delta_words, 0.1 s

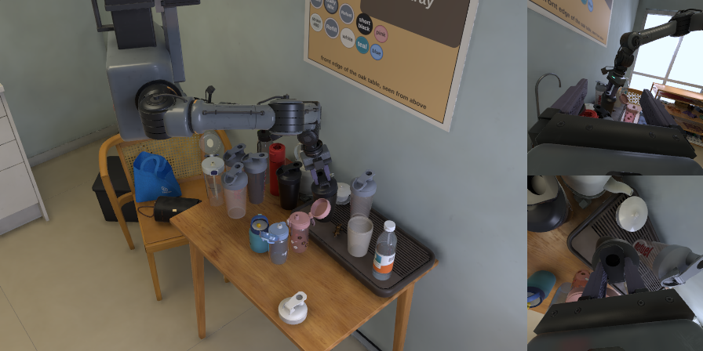R 181 1193 1493, 26 97 4, 95 -26 17, 33. L -106 1057 1691, 82 -18 -54, -55 -1 -84, 94. Base. Camera 1410, -1 62 78, 100 2 0

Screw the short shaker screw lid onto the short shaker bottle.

R right 8 down 2 away 2 tipnear 1 tipleft 4 close 10 L right 0 tipaway 0 open 1 B500500500
